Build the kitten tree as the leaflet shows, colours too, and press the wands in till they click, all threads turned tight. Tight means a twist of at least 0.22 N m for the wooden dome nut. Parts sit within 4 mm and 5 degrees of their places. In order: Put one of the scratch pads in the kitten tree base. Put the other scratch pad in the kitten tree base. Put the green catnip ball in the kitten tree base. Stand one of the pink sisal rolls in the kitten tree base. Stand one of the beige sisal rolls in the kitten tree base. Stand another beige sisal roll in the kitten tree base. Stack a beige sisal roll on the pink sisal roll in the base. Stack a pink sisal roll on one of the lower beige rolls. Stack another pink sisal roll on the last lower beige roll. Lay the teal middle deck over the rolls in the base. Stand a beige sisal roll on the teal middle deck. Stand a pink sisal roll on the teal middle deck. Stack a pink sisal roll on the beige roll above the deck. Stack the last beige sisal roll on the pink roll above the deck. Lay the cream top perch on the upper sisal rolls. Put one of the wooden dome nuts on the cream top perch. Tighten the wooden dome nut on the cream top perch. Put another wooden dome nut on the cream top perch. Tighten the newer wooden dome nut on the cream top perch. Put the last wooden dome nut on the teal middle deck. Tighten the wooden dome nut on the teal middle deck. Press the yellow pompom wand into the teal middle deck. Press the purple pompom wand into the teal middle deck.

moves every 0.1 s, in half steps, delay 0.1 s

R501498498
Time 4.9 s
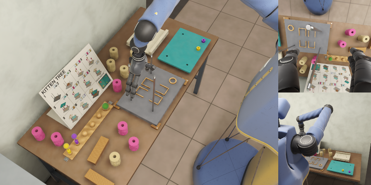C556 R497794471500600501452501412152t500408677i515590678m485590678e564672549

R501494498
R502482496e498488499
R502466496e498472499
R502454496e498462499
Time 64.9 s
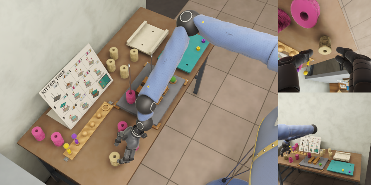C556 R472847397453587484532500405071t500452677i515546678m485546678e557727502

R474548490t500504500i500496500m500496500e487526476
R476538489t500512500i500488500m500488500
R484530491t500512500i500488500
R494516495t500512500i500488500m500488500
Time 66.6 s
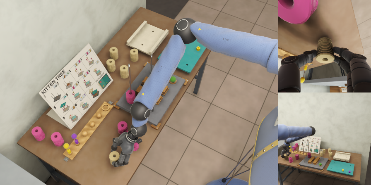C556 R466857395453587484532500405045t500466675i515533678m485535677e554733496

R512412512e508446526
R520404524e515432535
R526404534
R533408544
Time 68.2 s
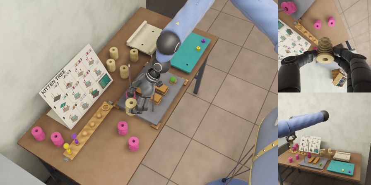C556 R490779430453587483532499405045t500466675i515533678m485535677e589684530

R539418553e580462532
R543424559e587466531
R548432564e595478533
R552440570e605492535
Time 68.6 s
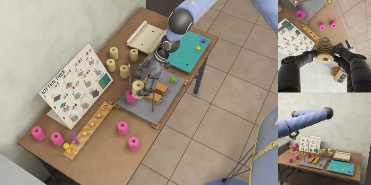C556 R499762442453587483532499405045t500466675i515533678m485535677e606675537

R554446575e607498531
R555458578e610506528
R555472576e609516526
R550494569e596524520
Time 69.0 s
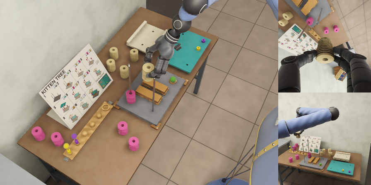C556 R511753459453587483532499405045t500466675i515533678m485535677e629674543

R541516554
R523524531
R507520510
R501514498
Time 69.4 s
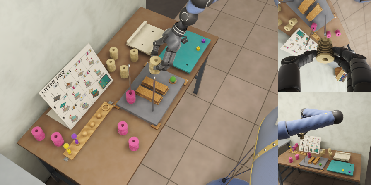C556 R518756469453587483532498405045t500466675i515533678m485535677e645679547

R502506496
R503502497
hold
hold
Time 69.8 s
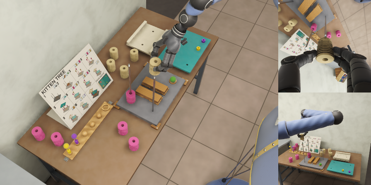C556 R518758470454587483532499405045t500466675i515533678m485535677e645680547

hold
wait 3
R502498495
hold
hold
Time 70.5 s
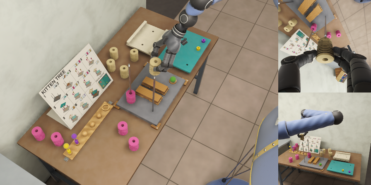C556 R518758469454587483532499405045t500466675i515533678m485535677e645680547

hold
R500512496499500497500
R500530496497500497500
R500540496
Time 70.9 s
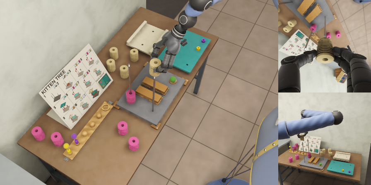C556 R518761469455587482532498405045t500466675i515533678m485535677e644680547

R499544497
R500550496501500498500e498520504
R502556496e497518501
R502572496e499530502
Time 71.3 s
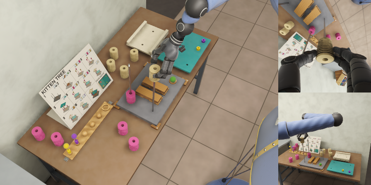C556 R518772469456588482532497405045t500466675i515533678m485535677e642685547

R502590496e502546505
R501598498e500548504
R501600498499502502500e501546503
R502600496e497548503
